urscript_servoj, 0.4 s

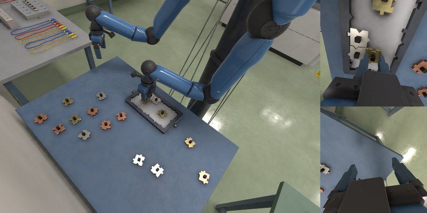R joints 20 19 95 0 -114 6, 512 -370 127, -1 0 -100, -44 -90 0, 94. L joints -39 -1 106 0 -105 154, 352 -5 48, 0 0 -100, 91 42 0, 28. Torso joints 762. Base. Camera 594 519 791, -32 -48 -81, -91 40 12
servoj([0.3436, 0.3373, 1.6506, 0.0020, -1.9936, 0.1114]) # right
rq_move(0) # right
servoj([-0.6802, -0.0110, 1.8525, 0.0029, -1.8375, 2.6875]) # left
rq_move(180) # left
set_torso([0.762])
set_base([0.000, 0.000, 0.0000])

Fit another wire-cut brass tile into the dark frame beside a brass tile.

servoj([-0.4633, -0.0705, 1.9751, 0.0061, -1.9018, 2.2431]) # left
set_base([0.000, 0.000, 0.0003])
